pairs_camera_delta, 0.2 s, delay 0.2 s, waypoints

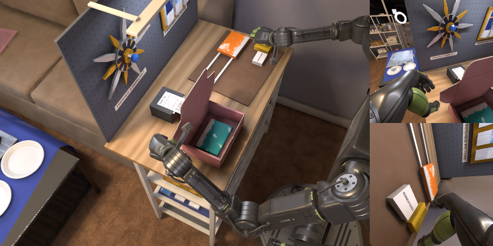R 379 -386 1602, 33 -8 94, -90 -32 29, 90, tips 15 -7 124, 20 96 127, 4 100 125, -13 101 121, -28 101 104. L -50 67 1157, 29 3 96, 89 37 -28, 30, tips 15 -24 125, 21 -70 125, 4 -69 125, -12 -70 122, -27 -72 109. Base. Camera 1222, -6 -54 -84

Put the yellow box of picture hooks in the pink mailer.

R: position x=+6 y=+10 z=+28 rotation rx=+0.6 ry=+3.3 rz=+4.9 grip=+1 thumb thumb_x=+0 thumb_y=+0 thumb_z=+0 index index_x=+0 index_y=+4 index_z=-2 middle middle_x=+0 middle_y=+0 middle_z=+0 little little_x=+0 little_y=+0 little_z=+0 | L: position x=+0 y=+0 z=+0 rotation rx=+0.0 ry=-0.5 rz=-0.1 grip=-1 thumb thumb_x=+0 thumb_y=-1 thumb_z=+0 index index_x=+0 index_y=+0 index_z=+0 middle middle_x=+0 middle_y=+0 middle_z=+0 ring ring_x=+0 ring_y=+0 ring_z=+0 little little_x=+0 little_y=+0 little_z=+0 | base forward=+1 left=+0 turn_left=+0.0
